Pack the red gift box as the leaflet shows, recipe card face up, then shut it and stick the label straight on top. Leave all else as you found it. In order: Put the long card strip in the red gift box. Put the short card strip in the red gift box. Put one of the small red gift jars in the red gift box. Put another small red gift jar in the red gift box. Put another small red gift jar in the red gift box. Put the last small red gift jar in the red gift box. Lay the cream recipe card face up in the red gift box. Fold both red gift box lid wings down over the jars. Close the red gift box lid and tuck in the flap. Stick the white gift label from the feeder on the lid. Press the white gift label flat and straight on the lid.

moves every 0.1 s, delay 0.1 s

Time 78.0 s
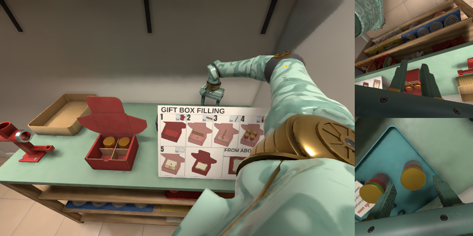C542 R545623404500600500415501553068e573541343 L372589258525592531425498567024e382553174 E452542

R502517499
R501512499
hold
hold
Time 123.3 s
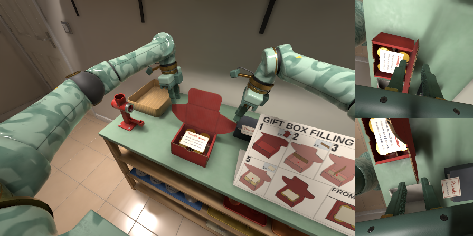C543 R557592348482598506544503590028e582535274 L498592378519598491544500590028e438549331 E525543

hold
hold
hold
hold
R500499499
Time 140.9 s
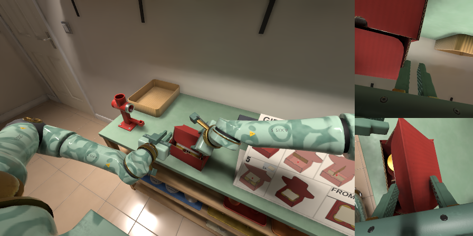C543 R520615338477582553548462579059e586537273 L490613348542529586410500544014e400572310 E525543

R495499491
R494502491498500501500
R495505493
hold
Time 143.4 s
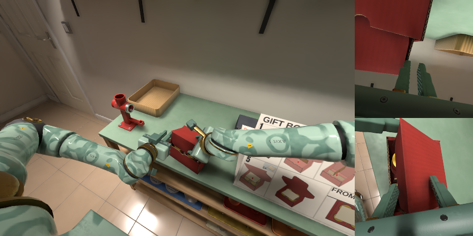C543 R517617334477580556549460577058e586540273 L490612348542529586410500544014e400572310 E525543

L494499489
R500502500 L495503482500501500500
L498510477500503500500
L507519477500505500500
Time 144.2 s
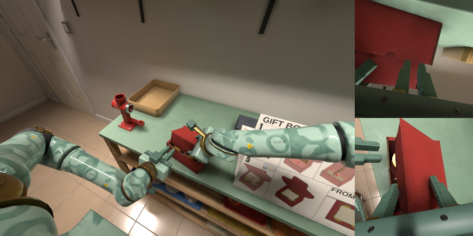C543 R517617334477580556549460577058e586540273 L494624333551529581415499553014e401578308 E525543

L517529481500507500500e516517498
L516525486500506500500e515514499
L514520492499505500500
L511513500
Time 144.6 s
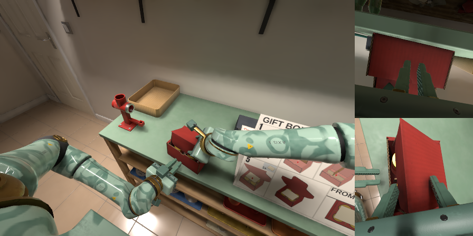C543 R517617334477580556549460577058e587541273 L500636327558529576420499561014e408586307 E525543

L508507506
L505504507
L503502505
R499501499499501500500
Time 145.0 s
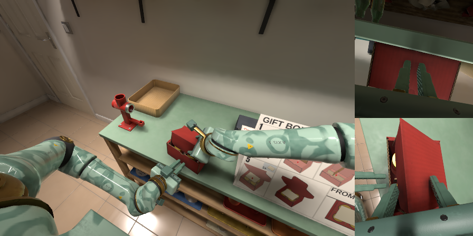C543 R517617334477580556549460577058e587541273 L503639328559529575421500562014e411587308 E525543

R497500498498502500500 L501500501
R495499497498503500500
R494498496497504500500
R493497495497505500500
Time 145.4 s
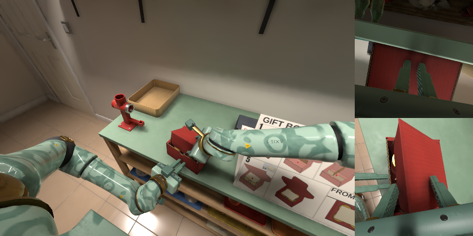C543 R516617334479581555552461576059e585540273 L504639329559530575421500562014e412587308 E525543

R493496495497505500500
R494497496498503500500
R496497498499502501500
R498498499499501501500
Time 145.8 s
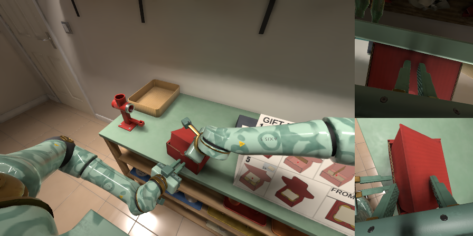C543 R514616332483583554557464574058e582539274 L504639329559530575421500562014e412587308 E525543

R499499499
R499500499500500500500
hold
hold
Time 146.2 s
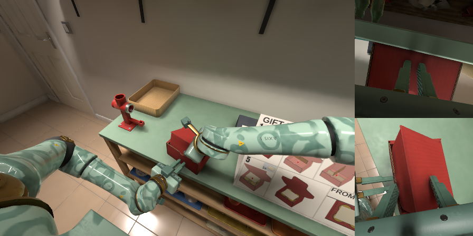C543 R514615332483583554557464574058e582539274 L504639329559530575421500562014e412587308 E525543

hold
R499501497500501500500
R498502496
R497503495500502501500
R497504495499501501500
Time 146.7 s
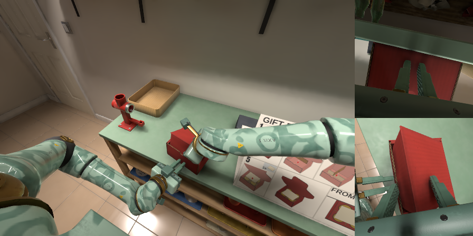C543 R514616332484582554558464573058e582539274 L504639329559530575421500562014e412587308 E525543

R497505495
R497505495499500501500
R497505495499500501500
R498505497
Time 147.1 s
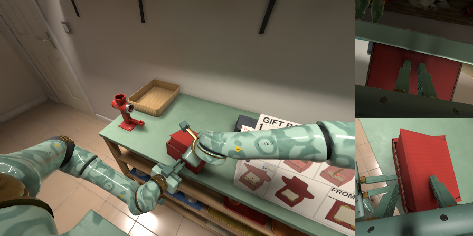C543 R512618330483583554559465573058e582541275 L504639329559529575421500562014e412587308 E525543

R498506498499500501500
R499506499
R499506499499500501500
R499507499
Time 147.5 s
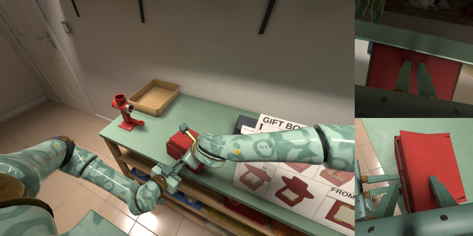C543 R512620329482583553560466573058e581542275 L504639329559529575421500562014e412587308 E525543

R499507499498500500500
R500506499
R500506499499500501500
R499506499
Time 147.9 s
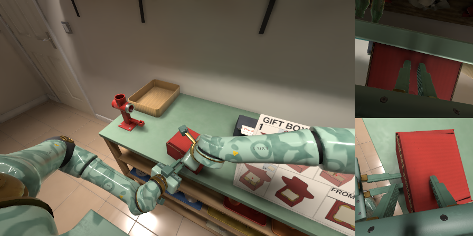C543 R511622329482584551560468573058e581544275 L504639329559529575421500562014e412587308 E525543

R499506499499500501500
R499506498
R499507498
hold
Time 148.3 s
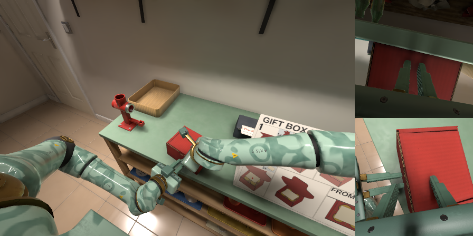C543 R511625328481584551560469574058e581546275 L504639329559529575421500562014e412587308 E525543

R499502499
hold
hold
R500494497 L495498498500500500518
R501488495 L488496496501500500500
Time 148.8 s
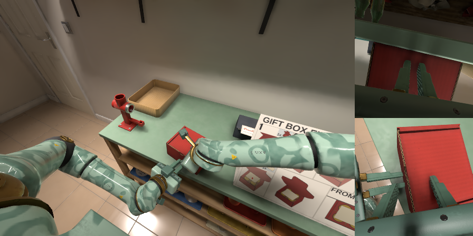C543 R511626328481584551560469574058e581547275 L504639329559529575421500562014e412587308 E525543

R503479493 L482493493503502502500
R505475489499500500500 L480489492505504504500
R510474484494501500500 L486482492508507506500e485483503
R514478479489501499500 L497475493511509508500e490482507
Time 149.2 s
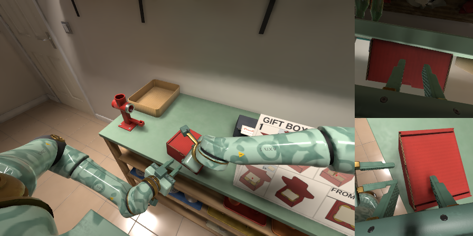C543 R512618325481584550560469574058e584542274 L497636326560529574423495564032e406584306 E525543

R520482475485501498500 L508469495513511509500e496483509
R525484471484501498500 L516465497513511509500e500483511
R526485469483502498500 L524464499512512509500e506484514
R525486470483502498500 L529464502512512509500e510484517
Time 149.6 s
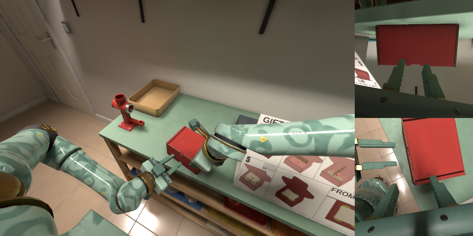C543 R520610315483592534561482577058e591532270 L499624324568524569435475572032e403577310 E525543

R521488475485501499500 L533468505512512509500e515484519
R516490482489501499500 L535472508512512509500e520483520
R508495490 L537477512512512509500e523481521
L538482514512512509500
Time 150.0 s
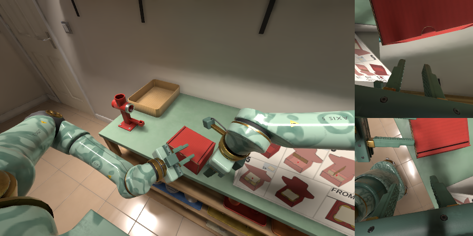C543 R528605304485598516563497578058e597526265 L513611326576523561453455576032e409570318 E525543

R500500499499500500500 L540487517511512510500
L542490518511512510500
L543493519512512510500e537477517
L544496519512512510500e541475516
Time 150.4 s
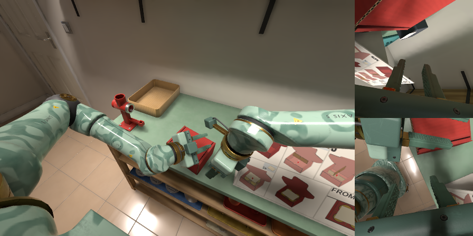C543 R529605303486598514563498578058e597526264 L530605333583524551474437573032e422562326 E525543

L547498519512511510500
L547500518512511510500
L547503518512511510500
L546507517513510510500e548486501
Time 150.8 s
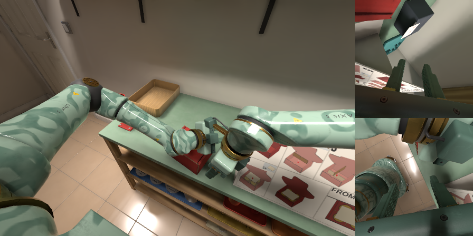C543 R529605303486598514563498578058e597526264 L549604341587528541495422563032e440553331 E525543

L542512516513510510500e548490497
L537515514512509510500
L528517512509507508500
L518516508505504505500
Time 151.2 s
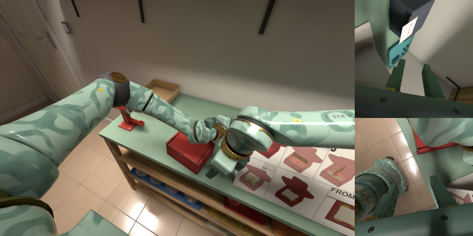C543 R529605303486598514563498578058e597526265 L568608348588533534515413546032e459550330 E525543

L508511504502502503500
hold
hold
hold
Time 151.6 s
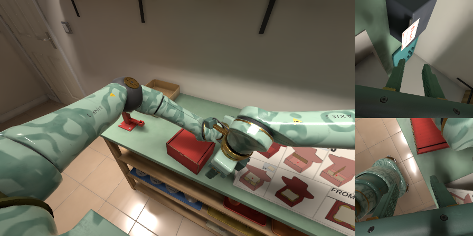C543 R529605303485598514563498578058e597526265 L573613350588536531521411541032e465552328 E525543

L501506502
L503513504
L506521506
L508524508
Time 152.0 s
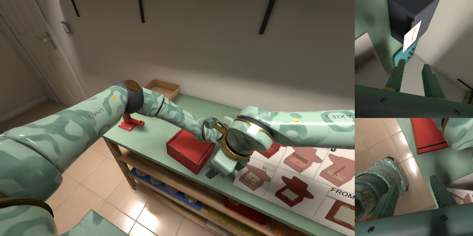C543 R529605303485598514563498578058e597526265 L573615351588536531521412542032e466555328 E525543

L510522508500499500500e513524490
L513515508e515519489
L515507508e515515489
L514502508e514511490
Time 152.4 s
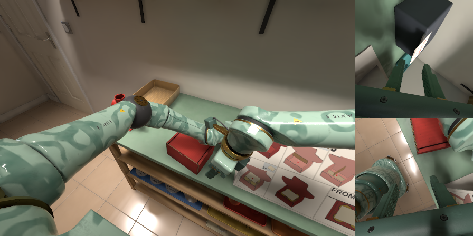C543 R529605303486598514563498578058e597526265 L578624355588536532521412542032e470564323 E525543

L512500506e512508492
L509500504e509506494
L505499503e505503497
Le502501498
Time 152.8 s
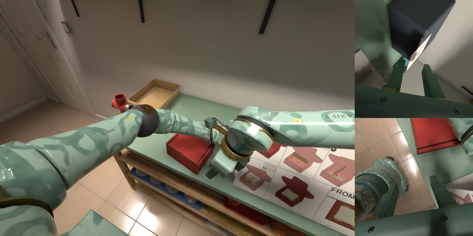C543 R529605303485598514563498578058e597526265 L583625358587536532521412542032e475568320 E525543

hold
hold
L499500499500500500468
hold
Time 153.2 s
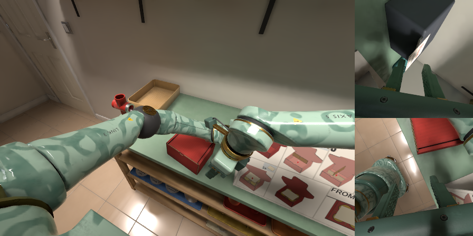C543 R529605303485598514563498578058e597526265 L583625358587536532521412542032e476569319 E525543

hold
hold
L501497501501500499500
hold
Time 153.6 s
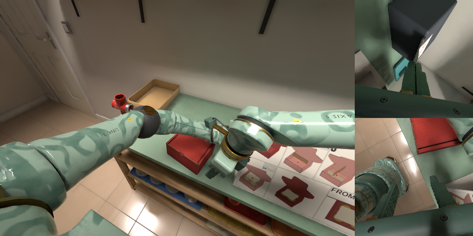C543 R529605303485598514563498578058e597526265 L583625357587537532521412543000e476569319 E525543

hold
hold
L501497501501500500500
L501497500502500502500
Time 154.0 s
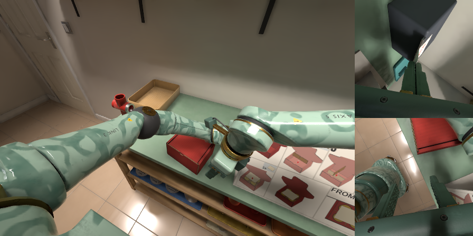C543 R529605303485598514563498578058e597526265 L583625357587536532521412542000e476569319 E525543

L501498501503500505500
L501499501505501508500
L501499501507501510500
L501497501507501510500
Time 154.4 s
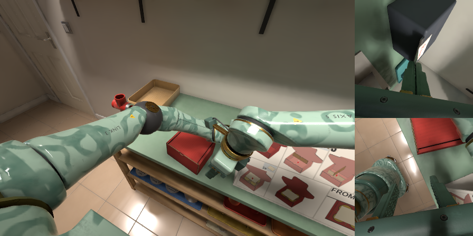C543 R529605303486598514563498578058e597526265 L583625357585541532527412540001e478564320 E525543

L500495501506500508500
L500494501504500505500
L500493500503501503500
L499494500
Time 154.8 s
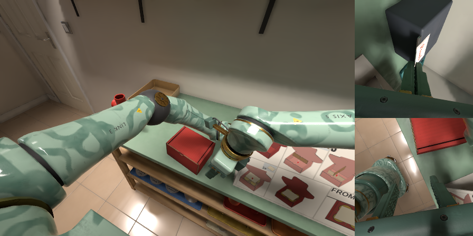C543 R529605303485598514563499578058e597526264 L583625357581547535535413536002e483556319 E525543

hold
hold
L499496498
hold
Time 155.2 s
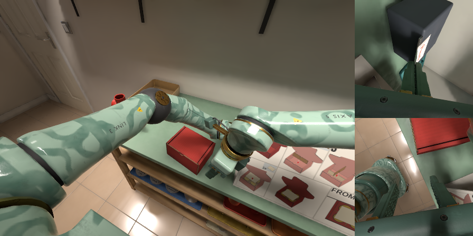C543 R529605303485598514563498578058e597526264 L583624358581548535535414536001e484555319 E525543

L499498498
L500500499503501502500
L500502499505501506500e508494496
L501503499506501510500
L502503498506502511500
